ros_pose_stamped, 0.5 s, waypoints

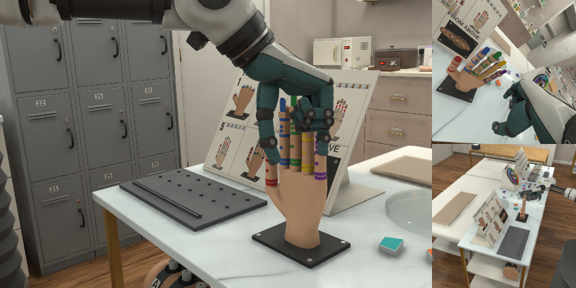R 393 -741 193, -5 -20 -98, 97 -25 0, 38, tips 15 10 125, 15 83 126, 6 44 74, -10 40 66, -21 39 59. Base. Camera 7 -1083 331, 58 78 -24, 80 -60 -5
pose: {position: {x: 0.3931, y: -0.7410, z: 0.1929}, orientation: {x: 0.787, y: 0.608, z: -0.080, w: 0.064}}
gripper: {position: 0.0377}
thumb: {thumb_x: 0.0152, thumb_y: 0.0104, thumb_z: 0.1246}
index: {index_x: 0.0147, index_y: 0.0828, index_z: 0.1256}
middle: {middle_x: 0.0061, middle_y: 0.0435, middle_z: 0.0739}
ring: {ring_x: -0.0103, ring_y: 0.0403, ring_z: 0.0661}
little: {little_x: -0.0214, little_y: 0.0391, little_z: 0.0592}
base: {forward: 0.0000, left: 0.0000, turn_left: 0.000}

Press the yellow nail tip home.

finished: true
